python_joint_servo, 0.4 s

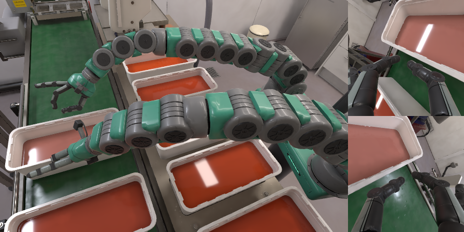R joints -3 25 3 4 31 15 -9, 1036 -111 985, 72 36 -59, 69 -26 68, 56, tips 0 -11 146, 12 20 147, -12 104 128. L joints 5 20 -8 9 12 12 34, 990 102 981, 72 -14 -68, -63 -54 -56, 55, tips 0 11 146, 12 -20 147, -12 -103 128. Camera 752 430 1558, -15 -62 -77, -99 16 7
right.servo_j([-0.049, 0.431, 0.045, 0.062, 0.541, 0.269, -0.152])
right.gripper.move(0.056)
right.move_thumb(0.000, -0.011, 0.146)
right.move_index(0.012, 0.020, 0.147)
right.move_middle(-0.012, 0.104, 0.128)
left.servo_j([0.094, 0.357, -0.134, 0.156, 0.208, 0.202, 0.593])
left.gripper.move(0.055)
left.move_thumb(0.000, 0.011, 0.146)
left.move_index(0.012, -0.020, 0.147)
left.move_middle(-0.012, -0.103, 0.128)

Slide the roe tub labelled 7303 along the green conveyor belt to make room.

right.servo_j([-0.055, 0.454, 0.037, 0.053, 0.551, 0.256, -0.154])
left.servo_j([0.084, 0.383, -0.135, 0.145, 0.168, 0.190, 0.624])
left.move_index(0.012, -0.021, 0.147)
left.move_middle(-0.012, -0.104, 0.128)
